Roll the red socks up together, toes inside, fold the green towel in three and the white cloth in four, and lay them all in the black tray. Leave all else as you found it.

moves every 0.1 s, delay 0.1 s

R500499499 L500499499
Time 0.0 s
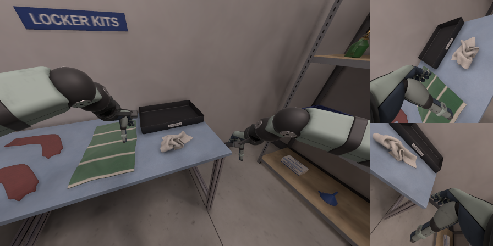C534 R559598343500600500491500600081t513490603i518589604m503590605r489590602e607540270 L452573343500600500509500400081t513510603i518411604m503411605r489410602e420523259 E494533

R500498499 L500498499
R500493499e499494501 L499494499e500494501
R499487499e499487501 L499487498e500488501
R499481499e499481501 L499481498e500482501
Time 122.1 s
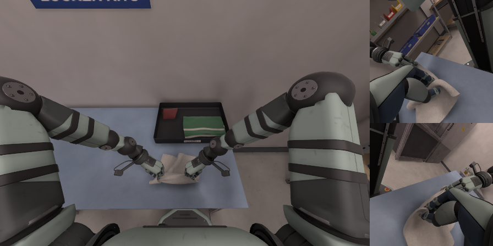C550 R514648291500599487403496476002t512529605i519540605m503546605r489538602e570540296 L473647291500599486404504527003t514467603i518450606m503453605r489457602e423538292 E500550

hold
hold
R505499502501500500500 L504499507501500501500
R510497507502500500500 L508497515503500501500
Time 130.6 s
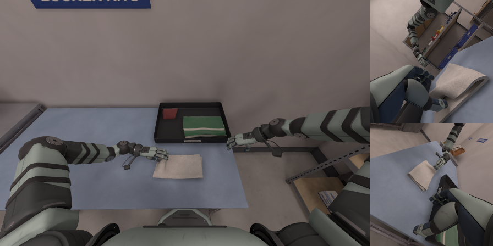C550 R569636319500600500402500519066t512500604i518579606m503579605r490579602e602533274 L477658317564576493424564508054t512494605i518428605m503427605r490427602e404584291 E500550

L514500498
L513499498
L512499499
L511497499
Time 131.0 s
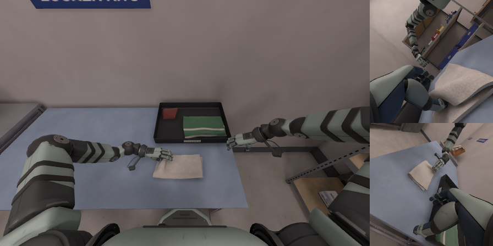C550 R569636319500600500402500519066t512500604i518579606m503579605r490579602e602533274 L482658316564577493424564508054t512494605i518428605m503427605r490427602e406584293 E500550

L507493499
L503489500
L500489500
L500490500
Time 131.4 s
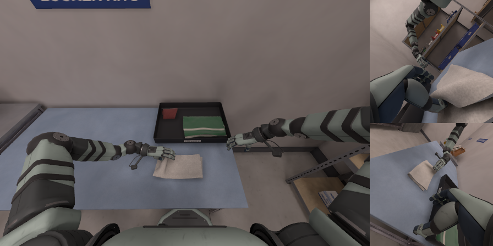C550 R569636319500600500402500519066t512500604i518579606m503579605r490579602e602533274 L484655316564577493424564508054t512494605i518428605m503427605r490427602e406581293 E500550

L499494500
hold
hold
hold
L501500500501500503500t500498500i500504500m500503500r500504500
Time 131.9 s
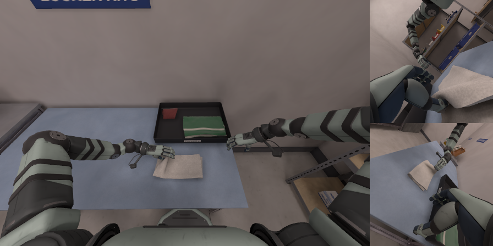C550 R569636319500600500402500519066t512500604i518579606m503579605r490579602e602533274 L484653317564577493424564508054t512494605i518428605m503427605r490427602e406580293 E500550

L502501501501501507500t500494500i500507500m500507500r500507500
L504502501501502510500t500491500i500510500m500510500r500510500e508486505
L504502502501502511500t500489500i500511500m500511500r500511500
L503502502502502512500t500490500i500505500m500505500r500505500
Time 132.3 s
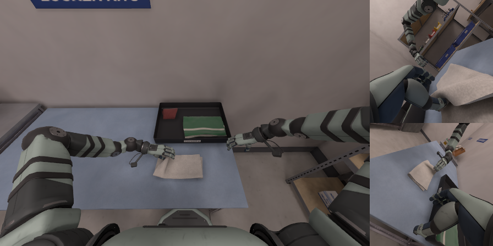C550 R569636319500600500402500519066t512500604i518579606m503579605r490579602e602533274 L485654318555583493418556510041t512488605i518435605m503435605r490435602e409574295 E500550

L503503502502503513500t500497500i500504500m500504500r500504500
L503504501502503513500t500497499
L503505501502503513500t500497499i500503500r500505500
L502506501502502513500t500499500i500501500r500501500
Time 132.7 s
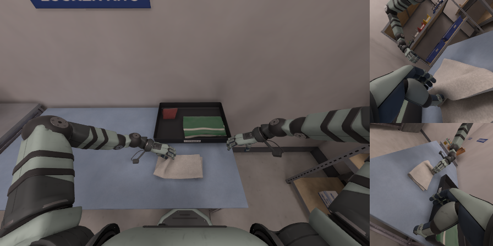C550 R569636319500600500402500519066t512500604i518579606m503579605r490579602e602533274 L486656318539592494409539515029t513482604i518441605m503440605r490440602e416566299 E500550

L502506501502502512500t500497500i500502500r500502500
L503506500502503512500t501492499i500504499m500502500r500504500
L503506500502503511500t501486497i500508498m500504499r500505500
L502507500502502510500t501490498i500506499r500505500
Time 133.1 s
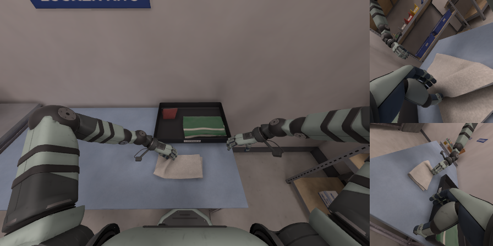C550 R569636319501600500402500519066t512500604i518579606m503579605r490579602e602533274 L487660319521598496404522520021t513477604i518444605m503441605r490444602e424561302 E500550

L502506500502502510500t500497499i500503500m500503500r500504500
L502506499502502509500t500502501i500500501r500503500
L502505499502501507500t499504501
Lr500502500
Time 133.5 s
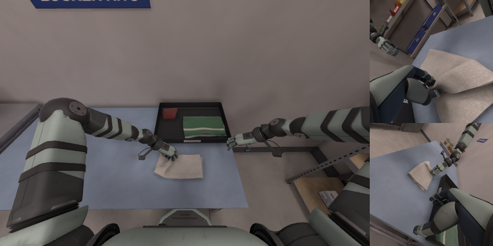C550 R569636319500600500402500519066t512500604i518579606m503579605r490579602e601533274 L487663319508600498403508523012t513471603i518448605m503445605r490449602e431558303 E500550

Lm500501500r500502500
Lt500502501i500499500
hold
Lt500502501
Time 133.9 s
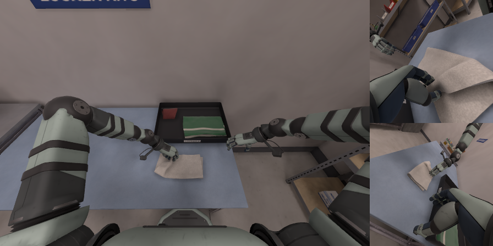C550 R569636319500600500402500519066t512500604i518579606m503579605r490579602e602533274 L487663319506600499403506523015t513474604i518448605m503446605r490451602e431558303 E500550

L500501499r500501500
L500502499500501501500
L501503499
L501503500500500502500
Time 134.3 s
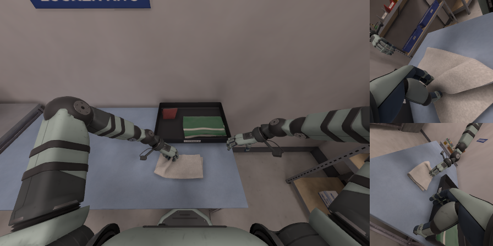C550 R569636319500600500402500519066t512500604i518579606m503579605r490579602e602533274 L487663319505600499403506524016t513475604i518447605m503446605r490452602e432558304 E500550

L501502500
hold
L500501499
L500501499
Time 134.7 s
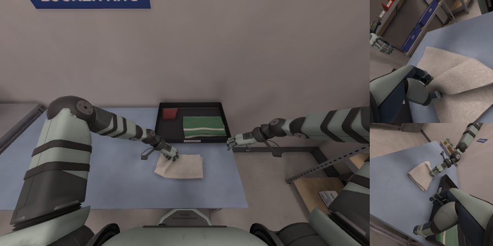C550 R569636319500600500402500519066t512500604i518579606m503579605r490579602e602533274 L488664319504600499403504523015t513475604i518448605m503447604r490452602e433558304 E500550

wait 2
Lt500501500i500498501m500498501r500498500
L498501499t499511502i500488503m500489503r499487503
L497501500t499525502i500477503m500479503r499472502
L496501500t500531499i500467499m500468500r500468501
L496502500t501528496i500470496m500471498r501473498
